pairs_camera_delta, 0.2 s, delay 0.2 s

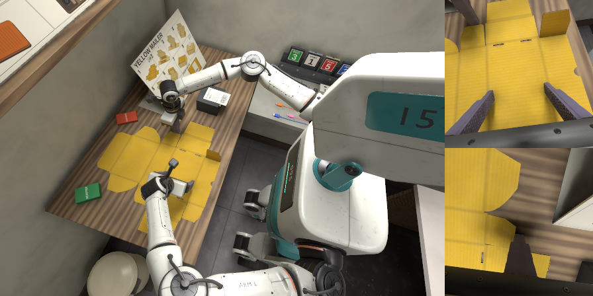R -209 -81 987, -9 46 88, 31 -83 46, 0. L -181 126 885, 6 2 100, 95 31 -6, 108. Base. Camera 874, 9 -46 -88

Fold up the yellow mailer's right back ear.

R: position x=-1 y=-3 z=-24 rotation rx=-3.3 ry=-1.2 rz=+0.3 | L: position x=-1 y=+5 z=+10 rotation rx=-0.2 ry=-0.4 rz=+0.0 grip=-1 | base forward=+0 left=+0 turn_left=+0.0
